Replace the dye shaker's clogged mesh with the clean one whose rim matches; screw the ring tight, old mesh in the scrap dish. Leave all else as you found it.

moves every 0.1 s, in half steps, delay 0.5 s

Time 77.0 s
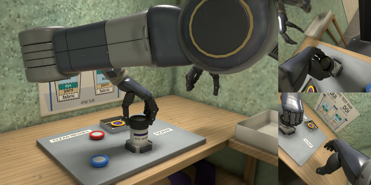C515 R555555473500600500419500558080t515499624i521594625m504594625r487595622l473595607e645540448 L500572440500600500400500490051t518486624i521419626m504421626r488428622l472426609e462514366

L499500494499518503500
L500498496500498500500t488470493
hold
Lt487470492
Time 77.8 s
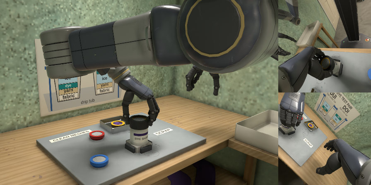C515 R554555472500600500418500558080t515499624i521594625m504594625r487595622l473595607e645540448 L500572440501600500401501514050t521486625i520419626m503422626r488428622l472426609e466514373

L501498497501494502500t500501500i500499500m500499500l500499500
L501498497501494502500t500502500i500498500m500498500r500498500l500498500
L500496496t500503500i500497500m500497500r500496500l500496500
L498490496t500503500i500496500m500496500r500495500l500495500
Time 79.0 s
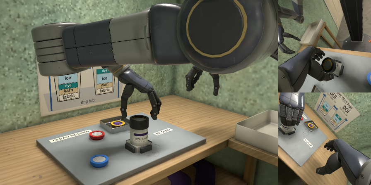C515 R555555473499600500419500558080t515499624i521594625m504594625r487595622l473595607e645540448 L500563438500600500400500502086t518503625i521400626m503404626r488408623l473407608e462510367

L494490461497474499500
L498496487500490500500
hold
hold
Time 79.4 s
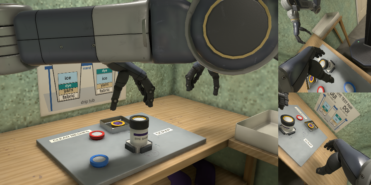C515 R554554472500600500418500558080t515499624i521594625m504594625r487595622l473595607e645540448 L494552419500600501413500452091t516506625i521401625m503400625r488401622l472400605e451505334

hold
hold
hold
hold
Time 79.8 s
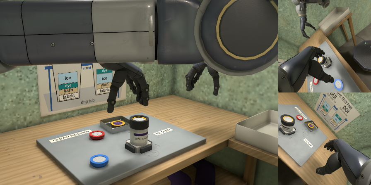C515 R554555473500600500419500558080t515499624i521594625m504594625r487595622l473595607e645540448 L493551414500600501419500441090t515505625i521401625m503400625r488400622l472400605e451504326

hold
hold
hold
hold
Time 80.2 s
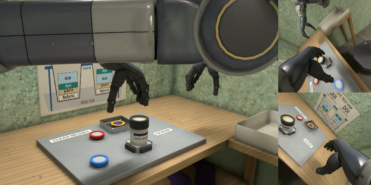C515 R554555472500600500419500558080t515499624i521594625m504594625r487595622l473595607e645540448 L493551414500600501419500441090t515505625i521401625m503400625r488400622l472400605e451504326

hold
hold
hold
hold
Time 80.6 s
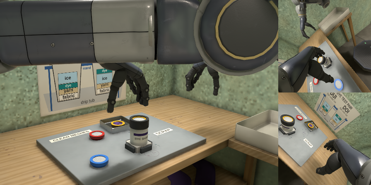C515 R554555472500600500419500558080t515499624i521594625m504594625r487595622l473595607e645540448 L493551414500600500419500441090t515505625i521401625m503400625r488400622l472400605e451504326

hold
hold
hold
hold
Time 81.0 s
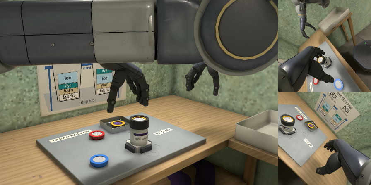C515 R554555472500600500419500558080t515499624i521594625m504594625r487595622l473595607e645540448 L493551414500600500419500441090t515505625i521401625m503400625r488400622l472400605e451504326

done
